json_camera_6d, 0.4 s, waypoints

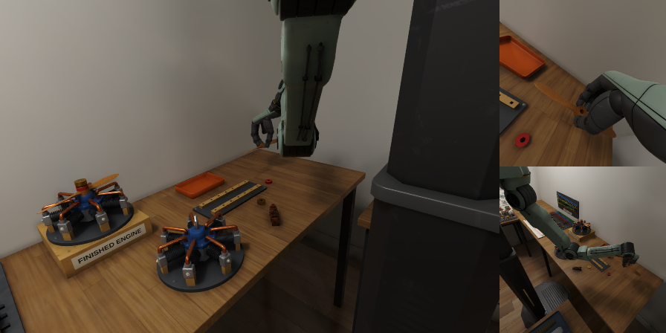R 59 -101 1128, 6 92 39, -74 -22 63, 20, tips 20 37 148, 30 76 149, 8 76 149, -13 50 69. Base. Camera 475, -5 -92 -38
{"arm": {"position": [0.059, -0.101, 1.128], "rotation": [-0.667, 0.322, -0.672, -0.743, -0.218, 0.633], "gripper": 0.020, "thumb": [0.020, 0.037, 0.148], "index": [0.030, 0.076, 0.149], "middle": [0.008, 0.076, 0.149], "ring": [-0.013, 0.050, 0.069]}, "base": [0.000, 0.000, 0.000]}

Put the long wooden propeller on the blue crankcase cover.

{"arm": {"position": [-0.024, -0.106, 1.039], "rotation": [-0.619, 0.332, -0.712, -0.784, -0.193, 0.590], "gripper": 0.005, "thumb": [0.023, 0.060, 0.141], "index": [0.029, 0.064, 0.146], "middle": [0.007, 0.064, 0.145], "ring": [-0.014, 0.052, 0.067]}, "base": [0.000, 0.000, 0.000]}
